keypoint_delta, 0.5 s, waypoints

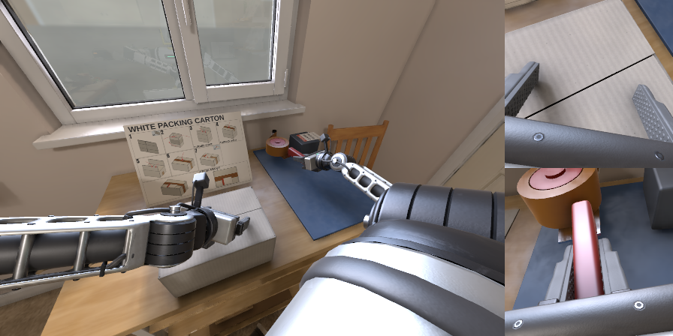R 203 419 612, -46 42 78, 86 0 51, 22. L -68 366 267, 22 70 68, 95 0 -31, 100. Base. Head -42 38. Camera 506, 0 62 79, 100 0 0

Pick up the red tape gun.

R468462470538514516502515490 L500505500500503498499504497 B500500500
